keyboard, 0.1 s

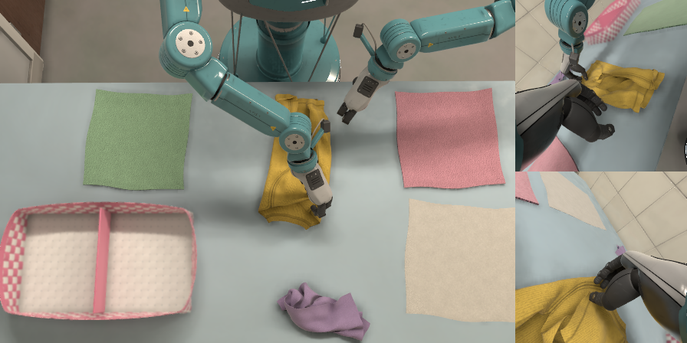R 132 1234 230, -4 99 -11, 47 -8 -88, 19, tips 15 31 124, 22 64 125, 4 66 125. L 216 1188 454, -8 99 11, 47 -6 88, 29, tips 15 -24 124, 21 -69 125, 4 -69 125. Base. Camera 2042, 0 97 23, 100 0 0

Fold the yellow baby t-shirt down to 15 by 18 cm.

R> d1 s1 z13 thumb 0 2 0 index -1 -1 0
